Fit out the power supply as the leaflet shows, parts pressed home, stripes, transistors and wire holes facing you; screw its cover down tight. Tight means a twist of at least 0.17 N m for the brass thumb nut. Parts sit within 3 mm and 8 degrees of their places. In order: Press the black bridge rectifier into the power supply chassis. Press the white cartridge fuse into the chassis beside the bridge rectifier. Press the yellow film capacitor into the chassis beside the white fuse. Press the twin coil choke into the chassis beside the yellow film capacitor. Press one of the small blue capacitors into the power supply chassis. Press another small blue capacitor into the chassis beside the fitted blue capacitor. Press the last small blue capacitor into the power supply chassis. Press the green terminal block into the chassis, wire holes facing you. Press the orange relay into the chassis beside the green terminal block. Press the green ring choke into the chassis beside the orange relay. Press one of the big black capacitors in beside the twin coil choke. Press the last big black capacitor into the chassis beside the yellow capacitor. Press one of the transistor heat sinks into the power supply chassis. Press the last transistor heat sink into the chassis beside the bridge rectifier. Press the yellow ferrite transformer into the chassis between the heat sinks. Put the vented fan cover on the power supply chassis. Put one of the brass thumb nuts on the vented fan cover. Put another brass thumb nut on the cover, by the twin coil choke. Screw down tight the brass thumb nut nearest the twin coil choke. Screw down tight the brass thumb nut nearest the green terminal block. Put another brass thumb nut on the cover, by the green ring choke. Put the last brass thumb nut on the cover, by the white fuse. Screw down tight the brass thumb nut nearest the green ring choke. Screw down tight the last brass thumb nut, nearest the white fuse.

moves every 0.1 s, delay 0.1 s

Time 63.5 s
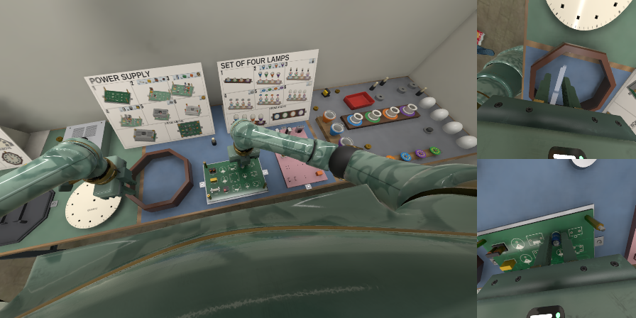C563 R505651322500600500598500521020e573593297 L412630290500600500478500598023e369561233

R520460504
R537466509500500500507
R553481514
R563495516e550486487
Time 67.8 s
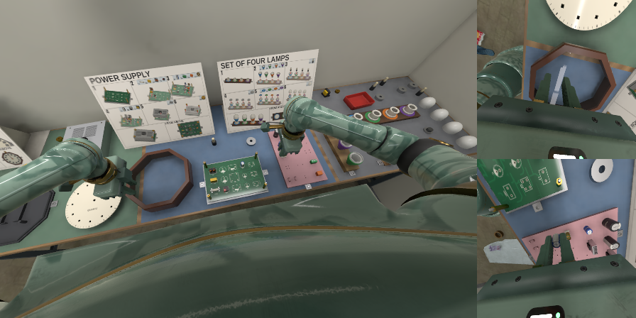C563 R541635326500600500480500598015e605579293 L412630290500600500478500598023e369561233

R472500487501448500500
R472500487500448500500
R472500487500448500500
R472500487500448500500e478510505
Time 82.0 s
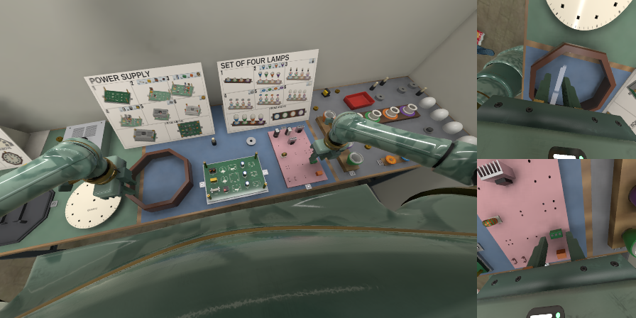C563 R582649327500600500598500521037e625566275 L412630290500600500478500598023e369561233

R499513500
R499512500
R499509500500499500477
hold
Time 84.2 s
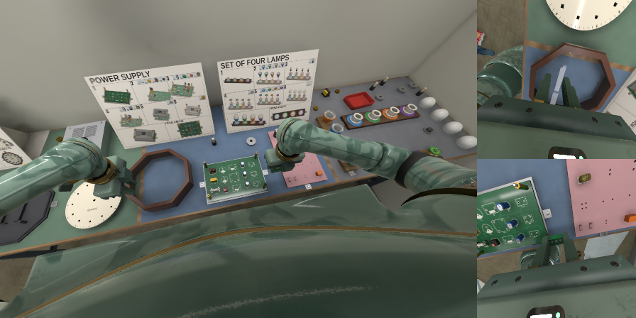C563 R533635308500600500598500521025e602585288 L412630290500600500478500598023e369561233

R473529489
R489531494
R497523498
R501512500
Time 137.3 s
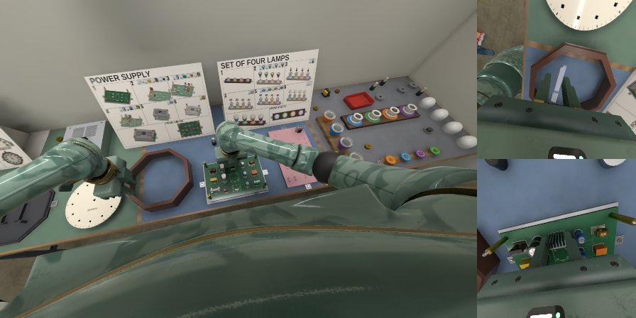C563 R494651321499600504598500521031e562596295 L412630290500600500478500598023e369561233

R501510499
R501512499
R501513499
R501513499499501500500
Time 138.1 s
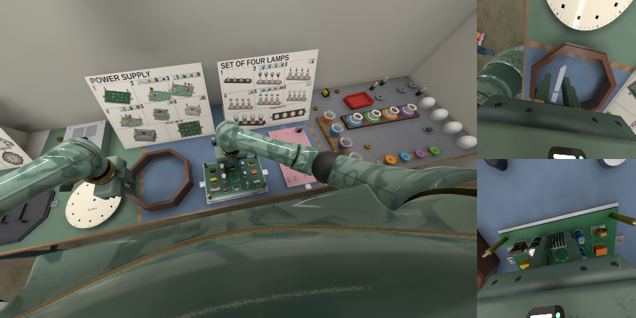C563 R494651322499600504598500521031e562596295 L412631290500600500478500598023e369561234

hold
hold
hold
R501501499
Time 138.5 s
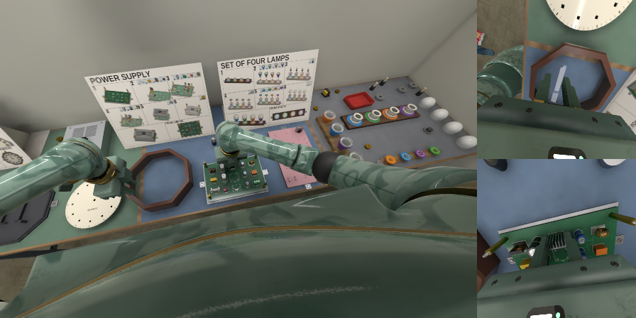C563 R494651322499600504598500520031e562596295 L412630290500600500478500598023e369561233

R501497499
R501492499
R500487499
R500488499
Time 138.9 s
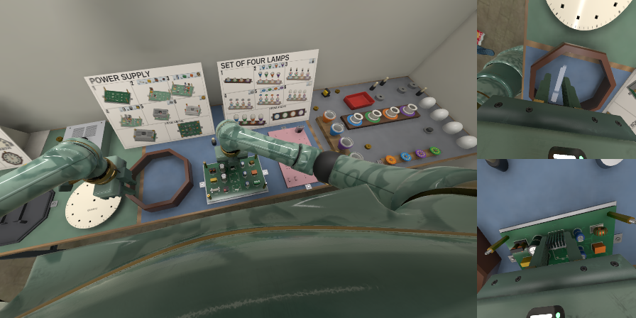C563 R494649321499600504598500520031e563596295 L412630290500600500478500598023e369561233

R500490500
hold
R500498500
hold
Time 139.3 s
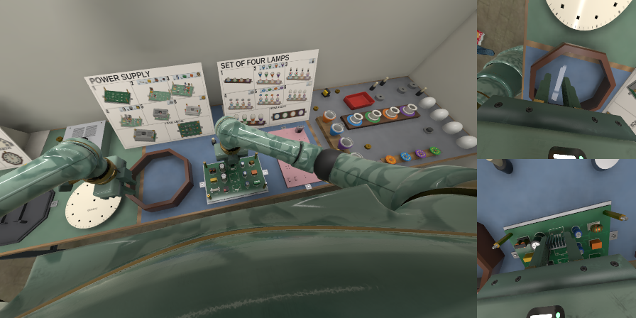C563 R494646321499600504598500520031e563595296 L412630290500600500478500598023e369561233

hold
R500504500501500500500
R500508500502500500500
R500511500502500501500
R500511500502500501500
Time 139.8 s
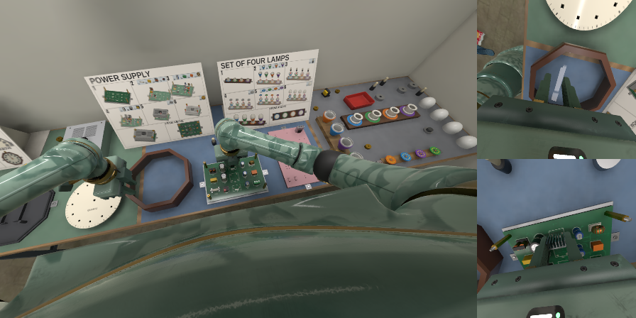C563 R494648321499600505598500520031e563595295 L412630290500600500478500598023e369561233

R500509500
R500507500
R500506500
R500506500
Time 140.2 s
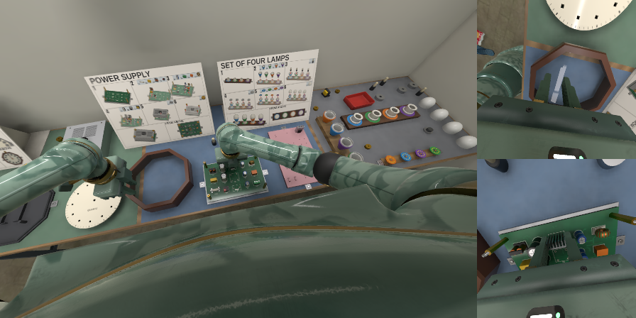C563 R494652321499600507598500520031e563596294 L412630290500600500478500598023e369561233

R500506499
R500507499
R500508499
hold
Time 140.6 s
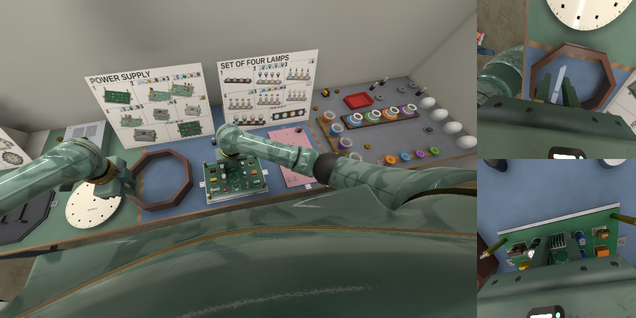C563 R493652322498600507598500520031e562597294 L412630290500600500478500598023e369561234

R500504499
R500501499
hold
hold
hold
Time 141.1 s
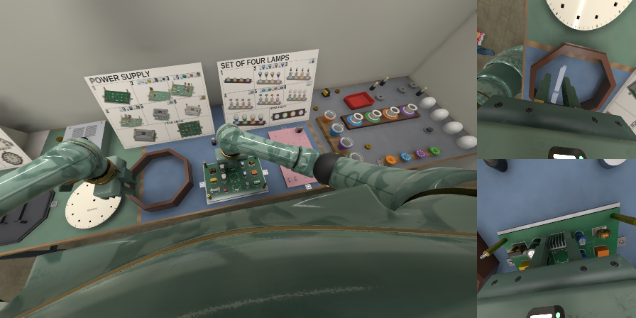C563 R494652321498600507598500520031e563597294 L412630290500600500478500598023e369561233

hold
R500500500500500500500
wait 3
R500500500500500500510
R500500500500500500504
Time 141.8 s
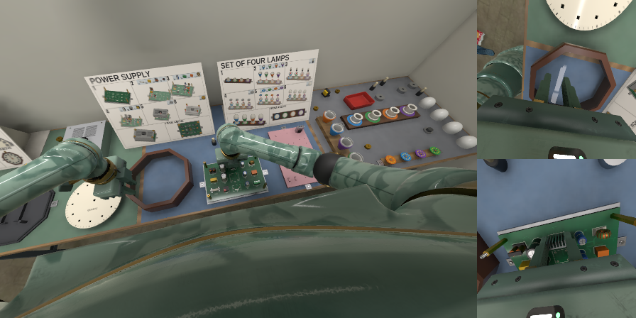C563 R494652321498600507598500520031e563597294 L412630290500600500478500598023e369561233

R500501499
hold
R500500499
R501496499
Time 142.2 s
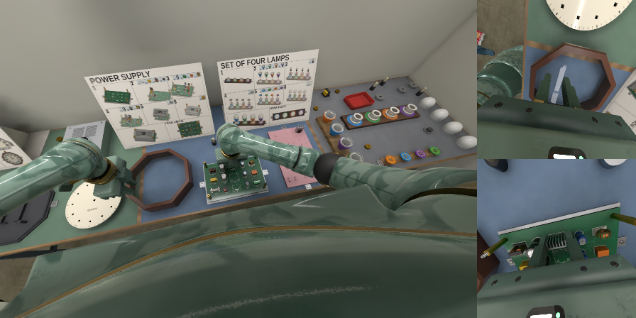C563 R494652321498600507598501520035e563597294 L412630290500600500478500598023e369561233

R500491500
R500483500
R501476501
R512470507
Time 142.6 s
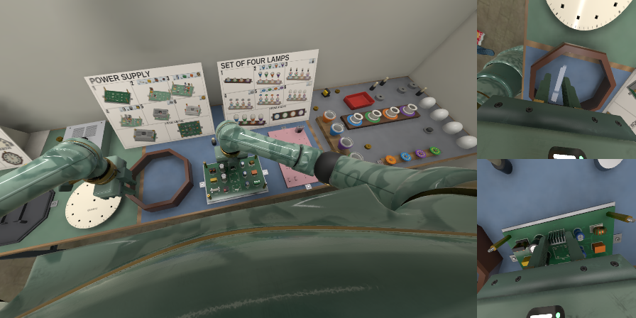C563 R494647321498600507598500520035e563596294 L412630290500600500478500598023e369561233

R527468516499500499508
R543478525498500499500
R553491532
R557500534498500499500
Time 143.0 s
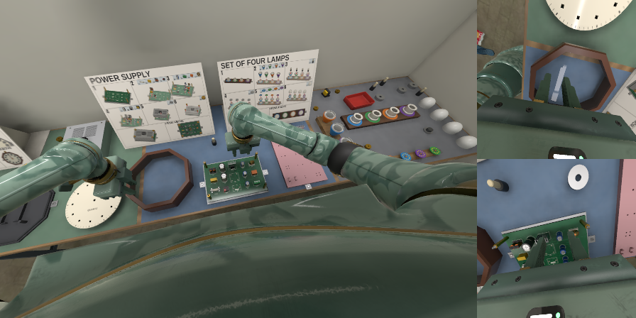C563 R506637329499600506598500520043e571592299 L412630290500600500478500598023e370561233

R558502534
R558501534498500500500e532489497
R558501535
R558502534499500499500
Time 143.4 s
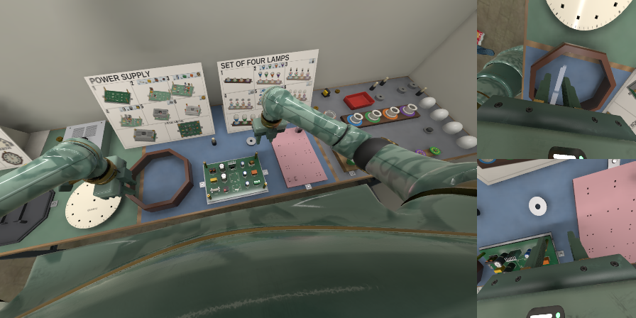C563 R530637343499600503598501520043e587587299 L412630290500600500478500598023e369561233

R558502534499500499500
R557501534499500499500
R557501534499500499500
R551505531
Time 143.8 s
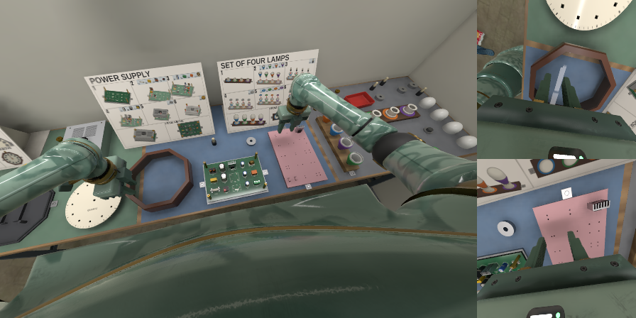C563 R554638358500600500598500521043e596581299 L412630290500600500478500598023e369561233

R545511527
R533512519500500500500
R521510513
R510506507
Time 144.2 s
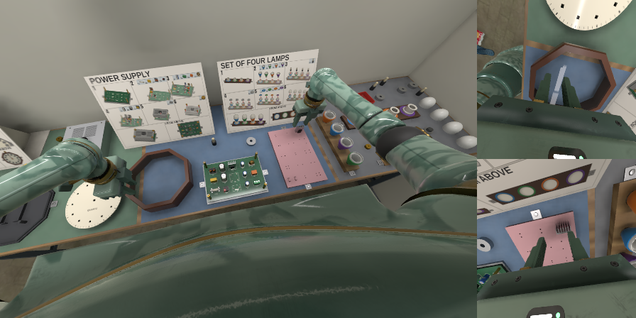C563 R570642368499600499598501521043e596578301 L412630290500600500478500598023e369561233

hold
hold
hold
hold
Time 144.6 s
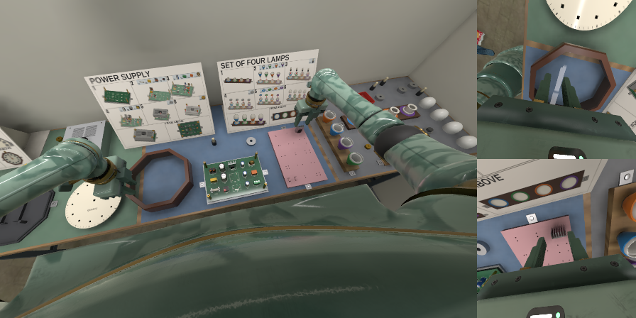C563 R572643369500600500598500521043e595578302 L412630290500600500478500598023e369561233

hold
R503504499500499500500
R505510499
R503517499
R501520499
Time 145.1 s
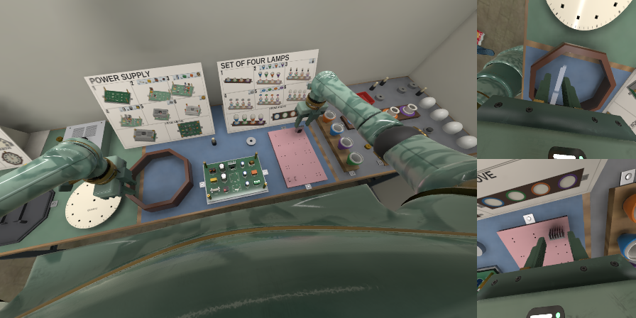C563 R573646369500600500598500522043e595579301 L412630290500600500478500598023e369561233

R500517500
R500512500501500499477
R500506500
hold
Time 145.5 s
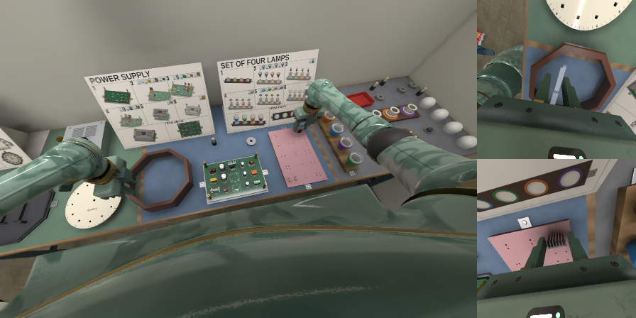C563 R573653369501600500598499522032e593581301 L412630290500600500478500598023e369561233

hold
R501500499
R501494499
R501486499
R500474500
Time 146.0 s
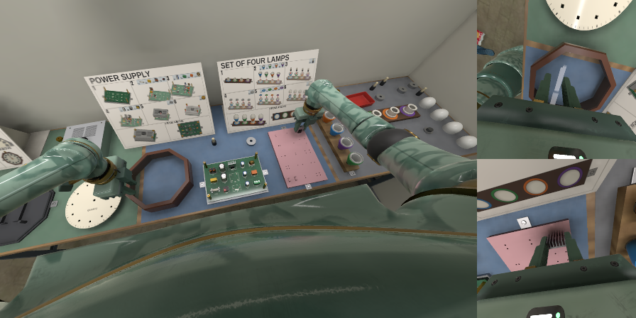C563 R573652368501600500598499522031e593581301 L412630290500600500478500598023e369561233

R498465499
R490458491
R479458480
R467472468
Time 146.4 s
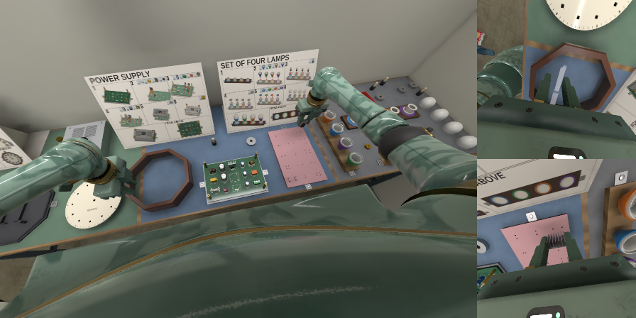C563 R572639367501600501598499522031e598577300 L412630290500600500478500598023e369561233

R458488460
R454498456
R453501456e495511493
R452501456e491513496
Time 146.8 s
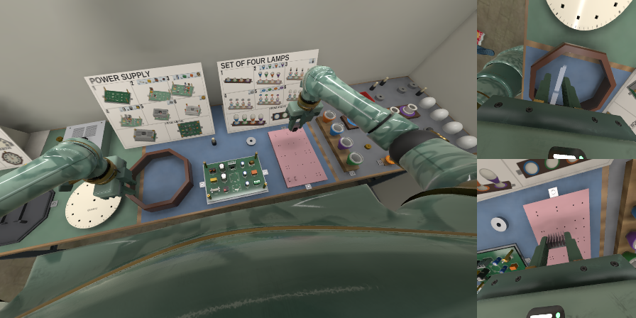C563 R556631353501600501598499522031e602577297 L412630290500600500478500598023e369561233

R452501455e487513498
R452501455
R453501456
R453501455
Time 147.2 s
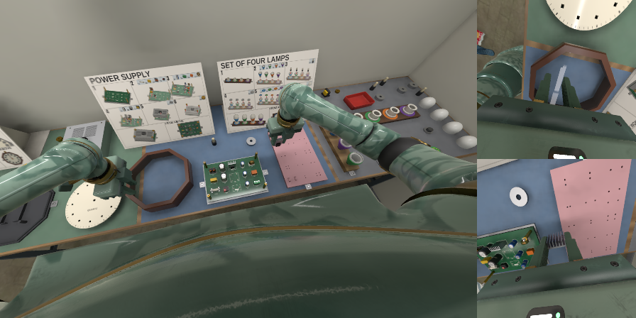C563 R537632335501600501598499522031e597583296 L412630290500600500478500598023e369561233

R453500455
R453500456e468514504
R453500456e463515503
R453502456e460514502
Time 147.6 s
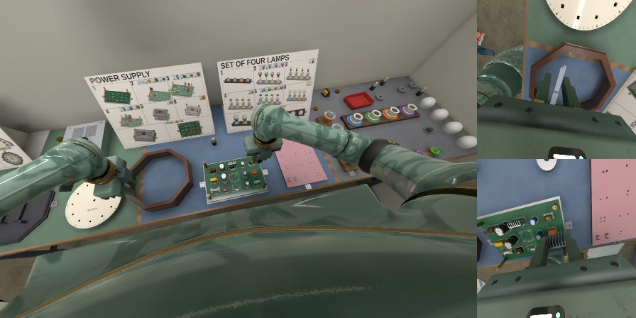C563 R517632316501600501598499522031e586588298 L412631290500600500478500598023e369561233

R457505459e461513499
R469518471e472516488
R483529483e485518480
R494530493
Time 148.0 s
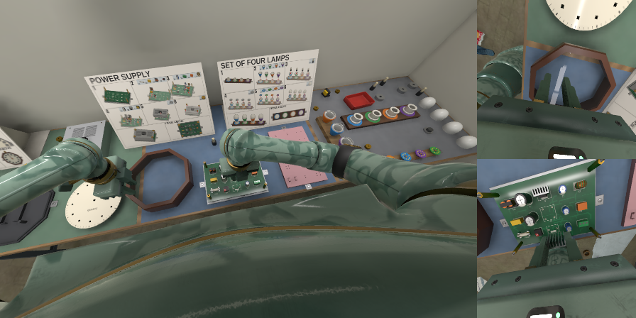C563 R500636300501600501598499522031e571594297 L412630290500600500478500598023e370561233

R499522498
R501511500
hold
R501501500
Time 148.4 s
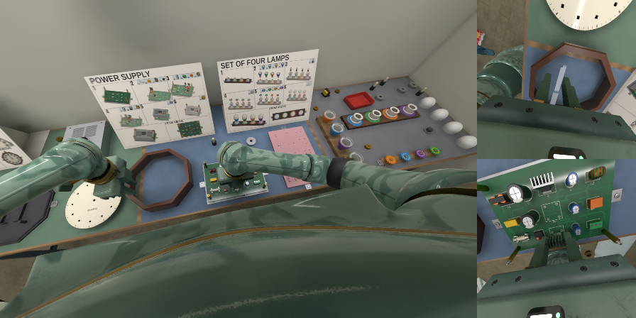C563 R499645298500600500598500522031e570598291 L412630290500600500478500598023e369561233

hold
hold
hold
R500503500
R500507500
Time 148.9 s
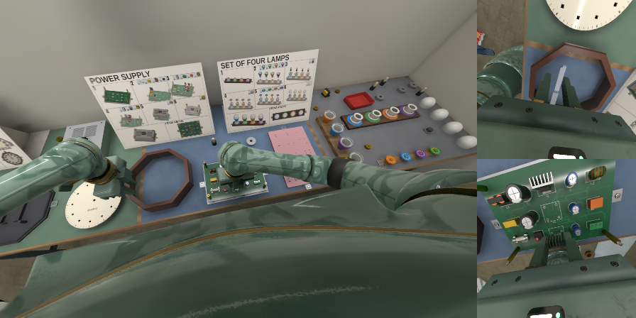C563 R499645298500600500598500522031e570598291 L412630290500600500478500598023e369561233

R500509500
R500509500
R500508500
R500507500
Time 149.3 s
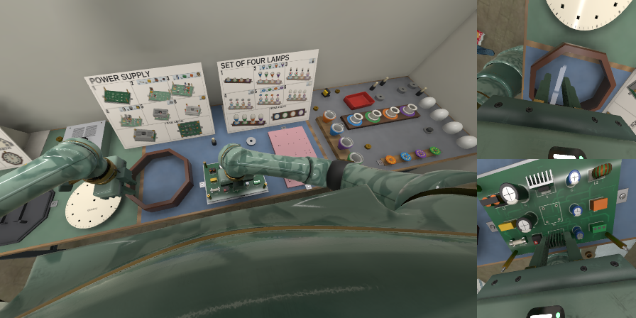C563 R499649299500600500598499522031e570599290 L412630290500600500478500598023e369561233

R500506500
R500506500
R500505500
R500506500
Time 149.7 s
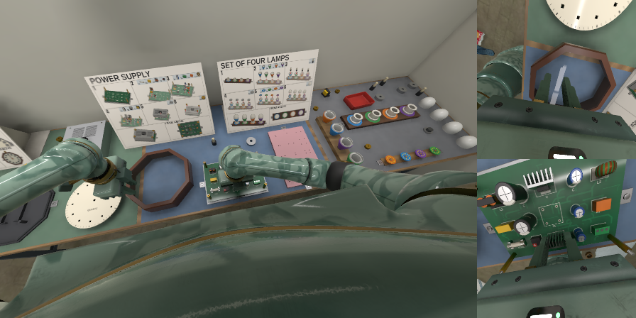C563 R498651299500600500598500522031e570599289 L412630290500600500478500598023e369561233

R500504500
R501501500
hold
R500500500501500500500
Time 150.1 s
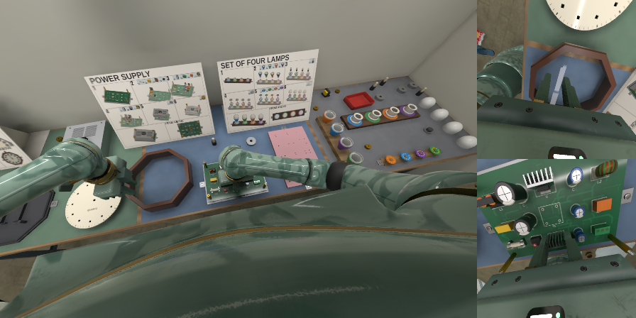C563 R499651298500600500598500522031e570599289 L412630290500600500478500598023e370561233

hold
hold
R500500500500500500510
R500500500500500500504
hold
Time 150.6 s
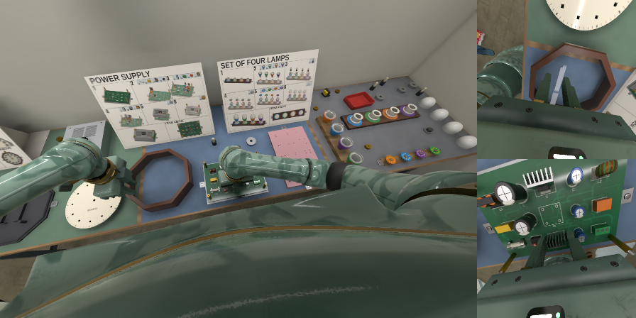C563 R499651298500600500598500522041e570599289 L412630290500600500478500598023e369561233

R500499500
hold
hold
R501498500
R501493500
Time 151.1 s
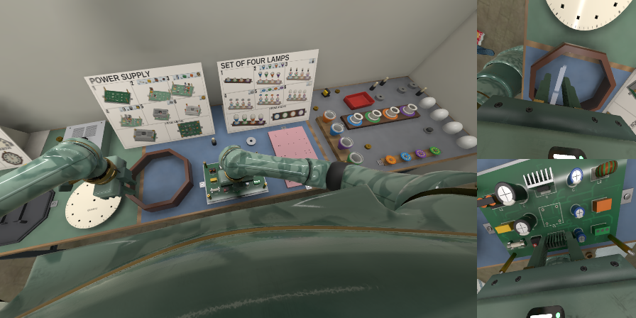C563 R499651299500600500598500522035e570599289 L412630290500600500478500598023e369561233

R500487500
R500479499
R502471500
R512462507501501500500
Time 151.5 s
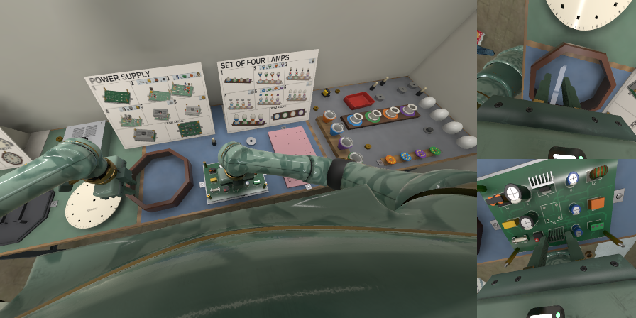C563 R499645298500600501598500522035e570598290 L412630290500600500478500598023e369561233

R525459514502502500511
R541471523502503500500e538482509
R552488529502503500500e549486495
R558498531502504500500e554487487
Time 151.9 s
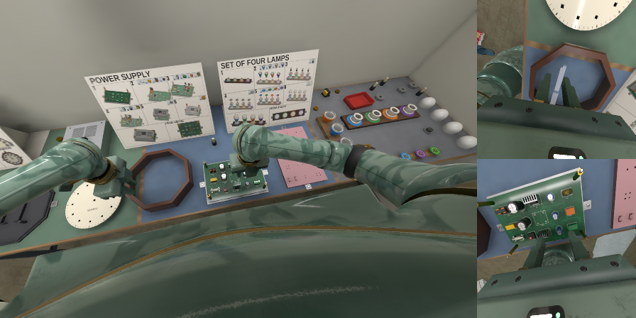C563 R511631305499600503598500519046e579592297 L412631290500600500478500598023e370561233

R559500532503504500500e552484484
R558500532503504500500e548481483
R558500532503504500500
R558500531503504500500
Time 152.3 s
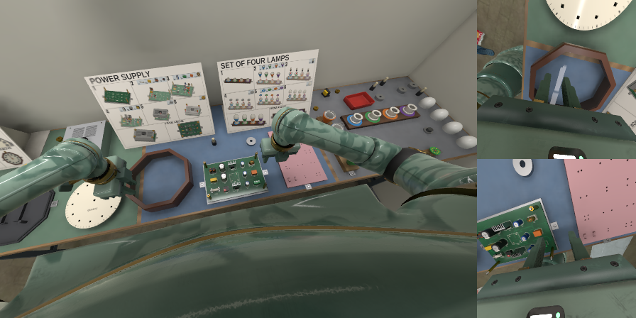C563 R535631319499600507599500513046e600585290 L412631290500600500478500598023e369561233

R557499531504504500500
R557499532504504500500
R558499532503504500500
R558499532503504500500
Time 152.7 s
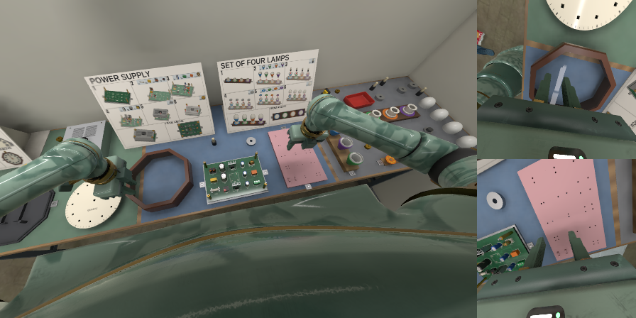C563 R559631332499599512600500508046e616574284 L412630290500600500478500598023e369561233

R557499531504504500500
R551500527503503500500e512486491
R545499524503503500500
R531499517502503500500
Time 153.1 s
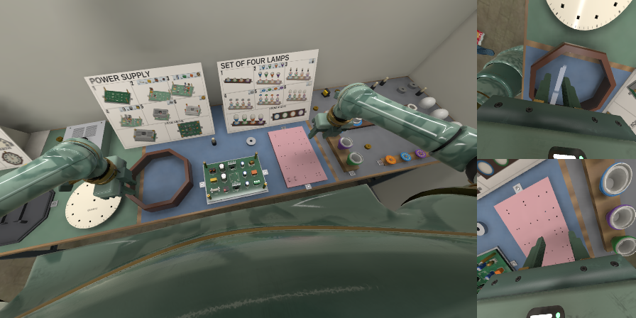C563 R581631345499599515600500503046e624565280 L412630290500600500478500598023e369561233

R520499511502502499500
R510500506
hold
hold
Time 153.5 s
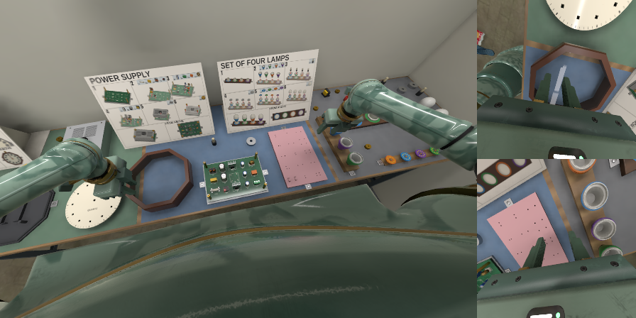C563 R589631349500598517600500500046e625563279 L412631290500600500478500598023e369561233

hold
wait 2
B500496503
B501489507
B502480512
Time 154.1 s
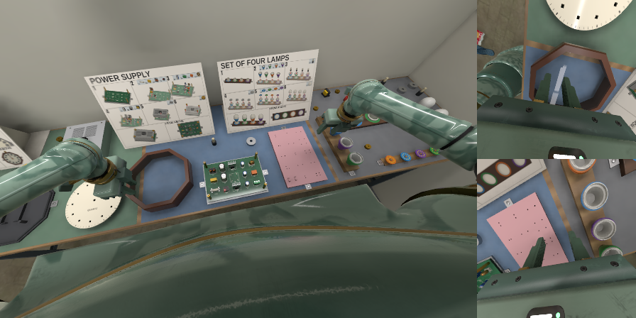C563 R589631349500598518600500500046e626563279 L412631290500600500478500598023e370561233

B503473516
B503465520
B504458525
B505453529
